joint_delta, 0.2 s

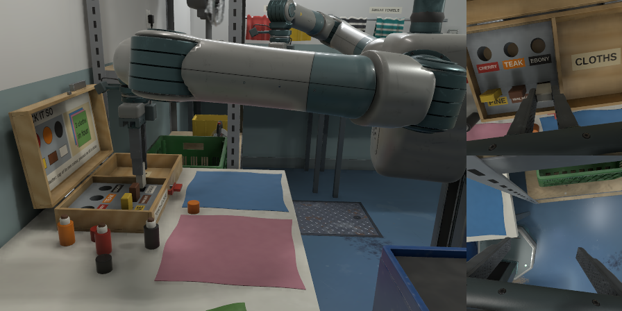R joints 115 64 -91 131 -67 99 -111, 418 -314 218, 0 0 -100, 0 -100 0, 128. L joints 97 27 -97 85 97 -86 72, 676 134 92, 0 0 -100, 24 -97 0, 29. Torso joints 609. Base. Camera 201 959 426, 26 -92 -31, -96 -28 1

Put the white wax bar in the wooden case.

L498501499500498502499496 B500500500
